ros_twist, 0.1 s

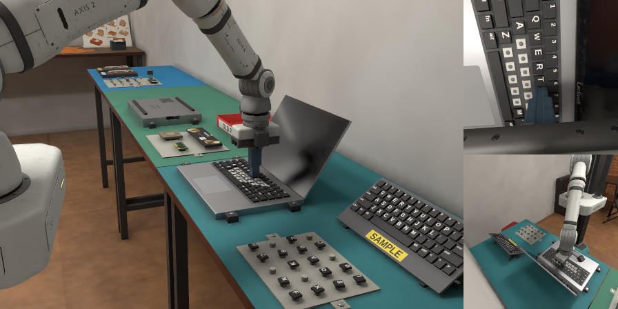R 594 385 835, 0 -1 -100, 99 15 0, 0. Base. Camera 275 -680 1256, 22 92 -32, 97 -23 1

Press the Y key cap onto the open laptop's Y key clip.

twist: {linear: {x: 0.000, y: 0.000, z: 0.000}, angular: {x: 0.00, y: 0.00, z: 0.00}}
gripper: {position: 0.003}
cmd_vel: {linear: {x: 0.000, y: 0.000}, angular: {z: 0.00}}
